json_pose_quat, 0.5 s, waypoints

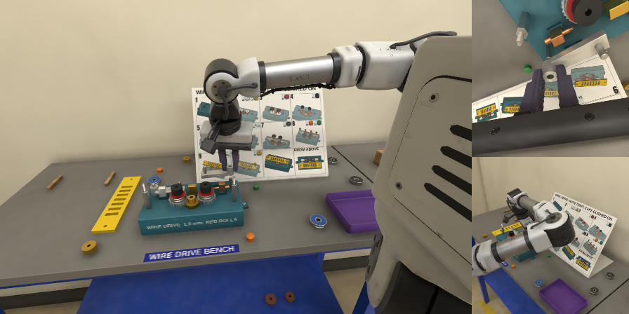R 643 146 119, 25 -7 -97, 25 97 0, 17. Base. Camera 143 184 412, 88 -9 -47, -11 -99 -1
{"arm": {"position": [0.643, 0.146, 0.119], "rotation": [0.131, 0.123, 0.984, -0.017], "gripper": 0.017}, "base": [0.000, 0.000, 0.000]}

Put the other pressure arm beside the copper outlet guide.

{"arm": {"position": [0.643, 0.146, 0.109], "rotation": [0.145, 0.159, 0.976, -0.033], "gripper": 0.000}}
